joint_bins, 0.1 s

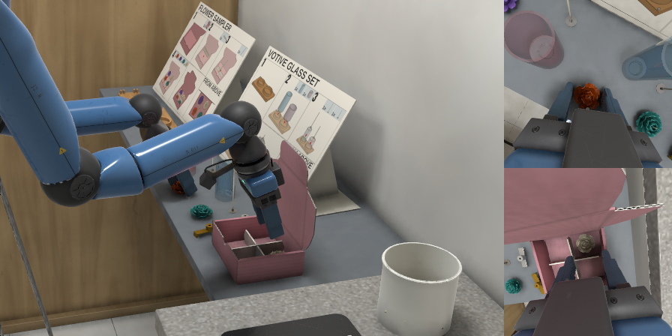R joints -22 16 88 -4 -86 13, 569 -39 101, 31 4 -95, 14 -99 0, 50. L joints 12 -11 102 -8 -65 18, 448 321 18, 40 21 -89, 47 -88 0, 53. Torso joints 800. Base. Camera 220 -1407 848, 20 89 -41, 98 -20 5

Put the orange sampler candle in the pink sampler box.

128 124 135 128 124 128 171 128 128 127 128 128 128 116 128 128 128 128
